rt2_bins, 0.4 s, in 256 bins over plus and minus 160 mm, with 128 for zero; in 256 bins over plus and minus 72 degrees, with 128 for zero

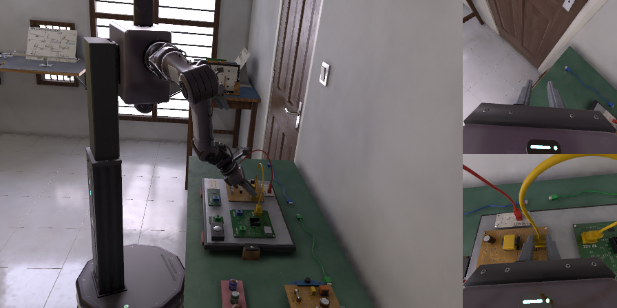R 339 -433 79, 66 -26 -70, -37 -93 0, 22. L 439 45 252, 58 0 -82, 24 -96 17, 30. Base. Camera -361 -1494 768, 45 80 -40, 89 -45 9

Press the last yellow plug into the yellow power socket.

0 127 129 125 128 128 128 255 127 128 128 128 128 128 187 128 128 128
